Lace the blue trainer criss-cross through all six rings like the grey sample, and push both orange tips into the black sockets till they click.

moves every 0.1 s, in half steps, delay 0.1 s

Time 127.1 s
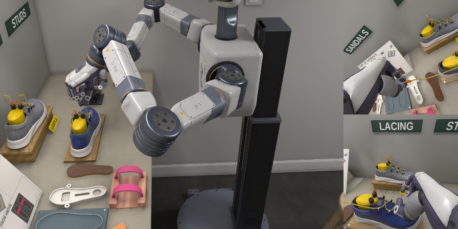C533 R416668558472575440404476515007t518531606i518563608m506543574r490540566l479539560e478619660 L429638483502600495598499521000t515462624i516447626m507456569r490459561l479460555e489624424

hold
hold
hold
hold
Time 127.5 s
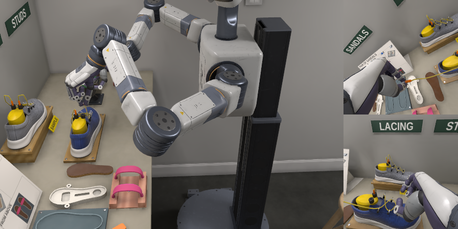C533 R416668558472575440404475515007t518531606i518563608m506543574r490540566l479539560e478619660 L429638483501600495598500521000t516462624i517447626m507456569r490458561l479460555e489624424

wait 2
Ri500501501
Rt500494507i498507509
Rt500481516i497522517
Rt498466517i497535515
Rt500467510i499530506
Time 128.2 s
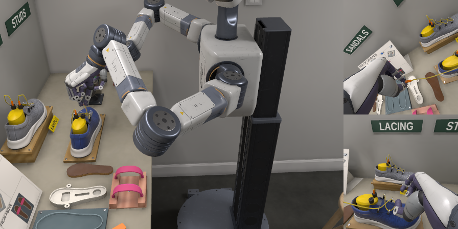C533 R416668558472575440404475515019t518524614i516572618m506543574r490540566l479539560e478619660 L429638483501600495598500521000t516462624i517447626m507456569r490458561l479460555e489624424

Rt499476501i501517499
Rt499488498i501508498
hold
hold
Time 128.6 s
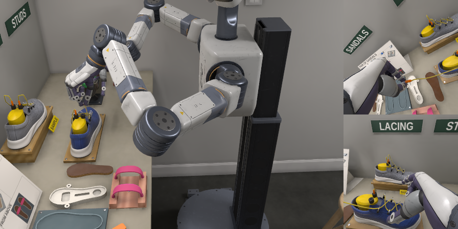C533 R416668558472575440404475515068t516490624i515603624m506543574r490540566l479539560e478619660 L429638483501600495598500521000t516462624i517447626m507456569r490458561l479460555e489624424

R502498496504498502500t499508501i500492501 L500506514510500500500
R505494489505496504500t500516501i500482502 L502512528519502499500
R506492484508494504500t500515501i500484501 L502518538526504499500
R506492481509492506500t500512500i500487500 L503522542530504498500
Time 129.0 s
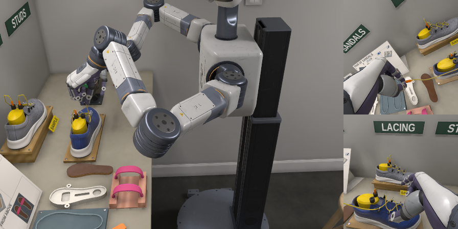C533 R417667557472576441404474512054t515499624i515593625m506543574r490540566l479539560e477618660 L430639487502600503598498520000t516462624i517447626m507456569r490458561l479460555e489625424

R508492480509492506500t500513500i500488500 L504522544532504497500
R508490480509492506500t500514500i500487500 L504522544532504497500
R506490481509492506500t500512500i500488500 L502522545532504497500
R506490481510492508500t500510500i500488500 L502524545532504497500
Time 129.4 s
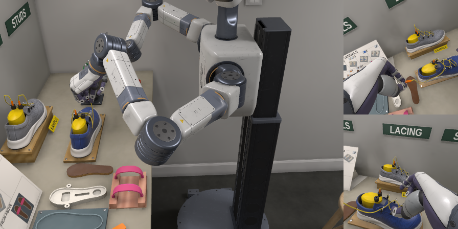C533 R418665553472578445405469505030t515515624i515577625m506543574r490540566l479539560e475616657 L430644497504597525598492516000t516462624i517447626m507456569r490458561l479460555e490630423

R507492483510492508500t500508500i500488500 L501524546533504499500
R507492483509492506500t500509500i500493500 L498526546533504499500
R506492481509492506500t500509500i500495500e494482487 L495528545530504498500
R506490481507492507500t500502499i500496499e494480485 L492530545530506498500
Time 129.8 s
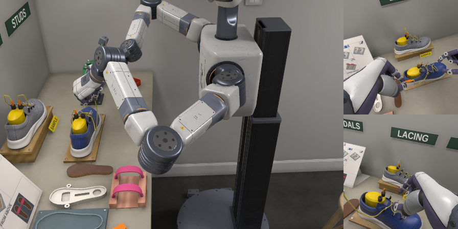C533 R420664549471581448406465497014t515526625i516565625m506543574r490540566l479539560e474613654 L430648507506588546599487511000t516462624i517447626m507456569r490458561l479460555e491637423

R508490480507492507500t500507498i501489498m500500498r500500498l500500498 L489532544533506499500
R508490480509490506500t500501499i500498499m500501500r500500501l501500500 L487536544533504499500e509538499
R506490481509492506500t500508499i500495499m500500499r500500499l500500499 L481538543532504497500e502536506
R507490483509492506500t499500501i499505501m500500501r500500501l500500501 L476540546532504497500
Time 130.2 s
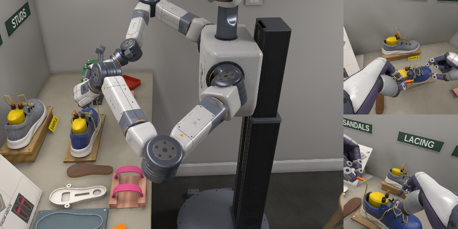C533 R421662546470582451409461489005t515531623i516559624m506544573r490540565l479539559e472609651 L428655517509576564599484504000t516462624i517447626m507456569r490458561l479460555e492645423

R507492483509492506500t500501500i500498500 L473542546532504497500
R507492483509492506500t499497501i499504501 L472544544530504498500
R507492483509492506500t500498501 L473540538529502499500
R507492485506494505500 L478534535524502500500
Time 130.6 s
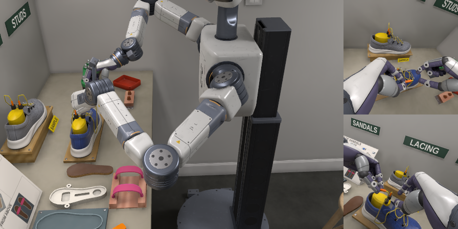C533 R422660542469584455411458482005t515532624i516560625m506544574r490540566l478539560e471606647 L423663527513560579598482497000t516462624i517447626m507456569r490458561l479460555e491654426

R503496490504496502500 L488520521514500500500
hold
hold
hold
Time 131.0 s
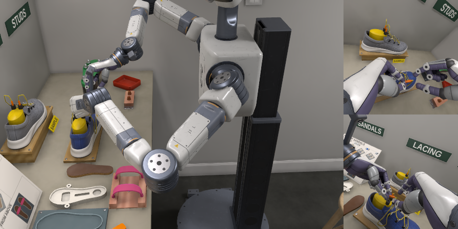C533 R423660541469585457412457478007t515531625i515562625m506544574r490540566l478539560e471605646 L420666531514553584598482495000t516462624i517447626m507456569r490458561l479460555e491660428

R500506490506512505500 Lt499496499i500505498
R499512478512520511500
R499518474510518510500 L499500498
R495518479e480500458
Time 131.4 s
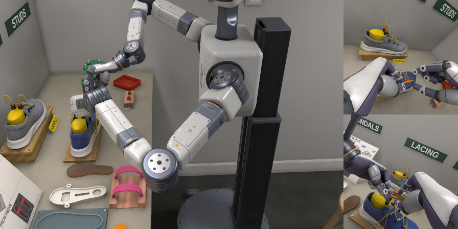C533 R423662538461585465413453484007t515531625i515562625m506544574r490540566l478539560e466604637 L420666530514553584598482496000t514462624i516447626m507456569r490458561l479460555e491659428

R497512492501504502500e491500480
hold
hold
Lt502496499
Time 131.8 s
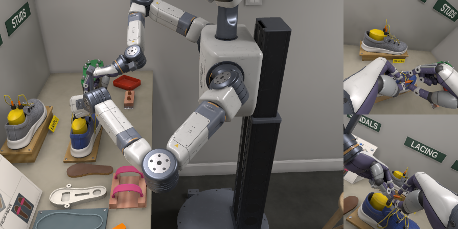C533 R422663537460585466413453486007t515531625i515562625m506544574r490540566l478539560e465604635 L420666531514553584598482496000t514462624i516447626m507456569r490458561l479460555e491659428

hold
hold
R499500498t500506500i500496501
R500502497
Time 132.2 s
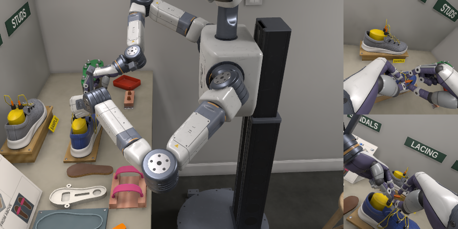C533 R422663537460585466413453486007t515531625i515562625m506544574r490540566l478539560e465604635 L420666531514553584598482496000t515462624i516447626m507456569r490458561l479460555e491659428

R500502497t500506500i501494500
Rt500506499i501492499
Rt500505499i501493499
Rt500502499i500497499
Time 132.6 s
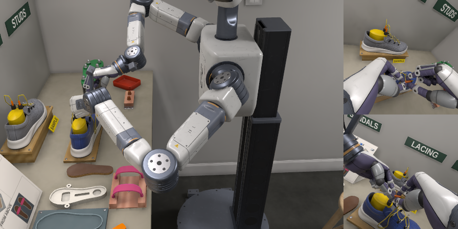C533 R422663536460585466413453486000t515537625i516556626m506544574r490540566l478539560e465604634 L420666531514553584598482496000t515462624i516447626m507456569r490458561l479460555e491659428

Rt501506498i501493497m500500498r500500499l501500498
Rm500500497r500500497
Rt500507498m500500497l501500497
Rm500500497r500500497
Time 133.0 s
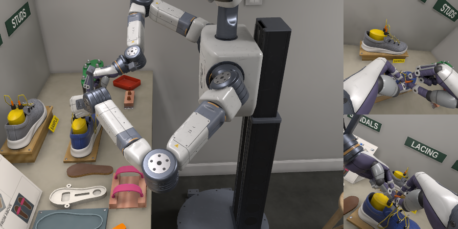C533 R422663536460585466413453486000t515537624i516555625m506544572r490540564l479539558e465604634 L420666531514553584598482496000t515462624i516447626m507456569r490458561l479460555e491659428

Rm500500497r500500497l500500498
Rt501507498m500500497r500500497l500500498
hold
Rm500500497r500501498l500501498
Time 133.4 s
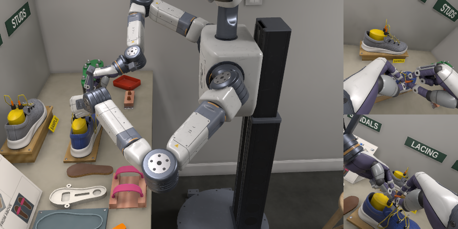C533 R422663536460585466413453486000t515538624i516555626m506544568r490540561l479539555e465604634 L420666531514553584598482496000t515462624i516447626m507456569r490458561l479460555e491659428

hold
hold
Rt501505499i501495499r499501500
Rm500500501
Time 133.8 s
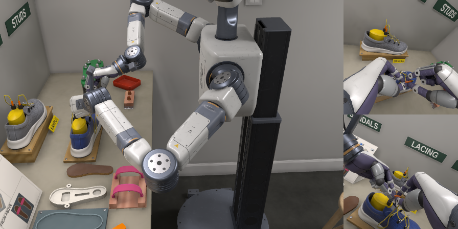C533 R422663536460585466413453486000t515538624i516555626m506544566r490541559l479540554e465604634 L420666531514553584598482496000t515462624i516447626m507456569r490458561l479460555e491659428

Rl500500501 Lt500495498i501504499
Rr500500501
Lt500496499i500503499
Lt500499500i500502499
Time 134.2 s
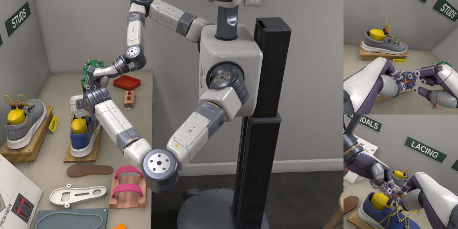C533 R422663536460585466413453486000t516538625i516556626m506544567r490541560l478540554e465604634 L420666531514553584598482496000t515462624i517447626m507456569r490458561l479460555e491659428

Lt501502501i500499500
Lt501504500i500497500
Lt500505500i499495500
Lt500506500i499493500m500500502r500500502l500500502
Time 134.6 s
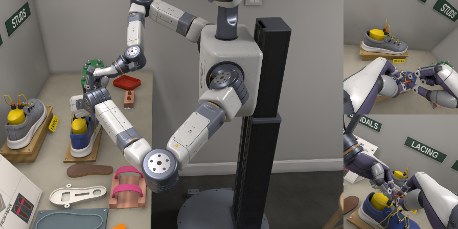C533 R422663536460585466413453486000t516538625i516556626m506544567r490541560l478540555e465604634 L420666531514553584598482496000t515465624i516445626m507456569r490458561l479460555e491659428

Lt500502500r500502503l500501502
Lr500502503l500501503
Lm499500502r500501503l500500502
Lm499500502
Ll501500501
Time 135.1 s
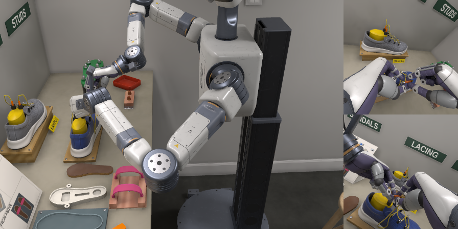C533 R422663536460585466413453486000t516538625i516556626m506544567r490541560l478540555e465604634 L420666531514553584598482496005t515468624i516439626m506456572r490460565l478461558e491659428

Lm500500502r500500501
R500500500500498500500 L500500497
R498500497508492504500 L498498484501500502500
R495502496516484508500 L494498467
R494502495524478513500 L489502454501494509500
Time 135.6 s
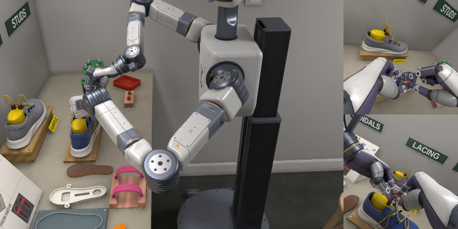C533 R422663536459585467414452481000t516538625i516556626m506544567r490541560l478540555e465604634 L420666529513553584598482496005t515468624i516439626m506456574r490460566l479461559e491659428

R494504495526476513500e507478495 L486508449503488515500
R495506493526474513500e507474493 L483514448504484517500
R495504493526474513500e507476493 L482516449505484518500
R494504495528474515500e507478493 L480518451507484520500
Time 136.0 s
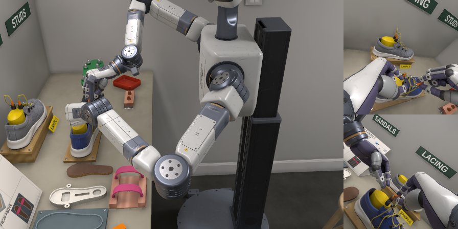C533 R421664535457587475424450458000t516538625i516556626m506544567r490541560l478540555e466600633 L417667518501552586600492504005t515468624i516439626m506456574r490460566l479461559e498660423

R492504496528472515500e508476490 L481520452505484521500
R493504493525472514500e508474487 L481520452505482521500
R494504495525474514500e507476485 L481522452505482521500
R494506495528474515500 L482528457505484518500
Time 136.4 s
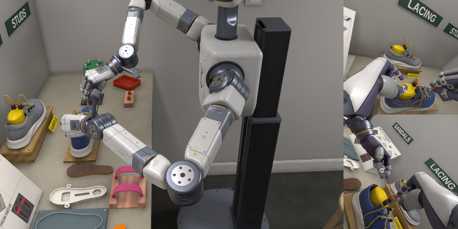C533 R419665534451586483440453436000t516538625i516556626m506544567r490541560l478540555e468595631 L412671509484547587599506515005t515468624i516439626m506456574r490460566l479461559e507662419

R494506495528474515500 L481536459504486517500
R494506495526474513500 L487544468504488512500
R494506495526474513500 L491550477502492510500
R495504493528472515500 L495554489502494506500
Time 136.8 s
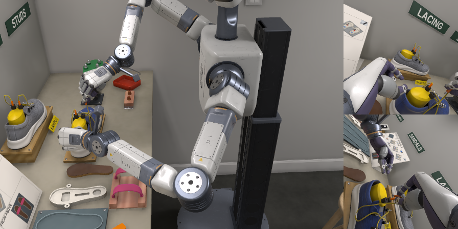C533 R417666534445583490458462418000t516538625i516556626m506544567r490541560l478540555e469591628 L408679501471542586596516524005t515468624i516439626m506456574r490460566l479461559e513667418

R494504495528474515500 L498556497
R495506496528474515500 L500554500
R495506496526474513500e510474469 L500544500
R494508495526472513500 L500528500
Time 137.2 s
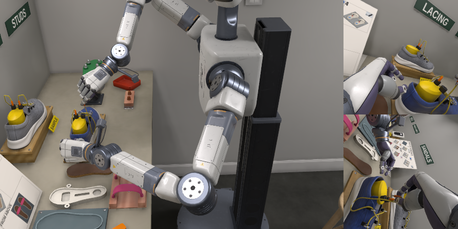C533 R416667533438578494478476406000t516538625i516556626m506544567r490541560l478540555e470586622 L408689500469541586595517526005t515468624i516439626m506456574r490460566l479461559e515673420

R494508495526474513500
R495510496526474516500
R495512496525476514500e501494477
R496518498519482509500e493506490
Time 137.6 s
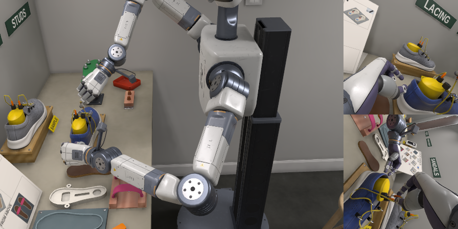C533 R414669532430572496500495400000t516538625i516556626m506544567r490541560l478540555e472582615 L408692500469541586595517526005t515468624i516439626m506456574r490460566l479461559e515674421

R499520498510490503500
R500514500
R500506500
hold
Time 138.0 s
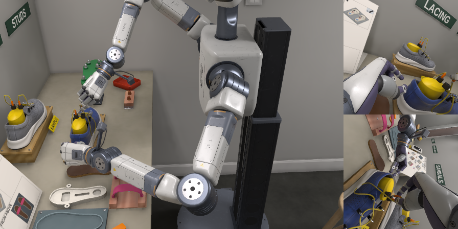C533 R414672532430571496505499400000t516538625i516556626m506544567r490541560l478540555e470583615 L408692500469541586595517526005t515468624i516439626m506456574r490460566l479461559e515674421

hold
hold
R496504498
R493506497
R496508498e492514506
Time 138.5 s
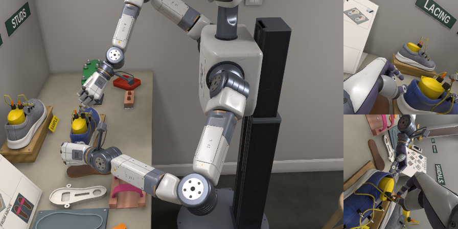C533 R414673531430571496505499400000t516538625i516556626m506544567r490541560l478540555e470584615 L408692500469541586595517526005t515468624i516439626m506456574r490460566l479461559e515674421

Re492514510
R500506500
R500506500
R500508500
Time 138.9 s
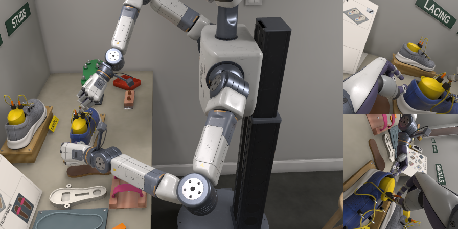C533 R413674531430571496505499400000t516538625i516556626m506544567r490541560l478540555e469586616 L408692500469541586595517526005t515468624i516439626m506456574r490460566l479461559e515674421

R500508500
hold
hold
hold
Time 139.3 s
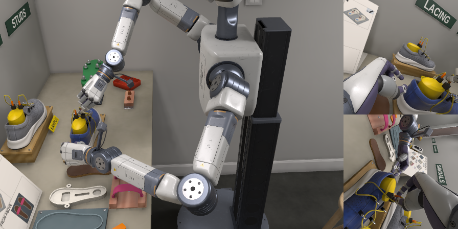C533 R413675531429571496505499400000t515538625i516556626m506544567r490541560l478540555e468587616 L408692500469541586595517526005t515468624i516439626m506456574r490460566l479461559e515674421

R500510503t501508498i501491497
R499514506t501510497i501489496m500500499r500501498l500501498
R499516506500500500500t502511496i502487495m500500497r500501497
R500514503t502511496
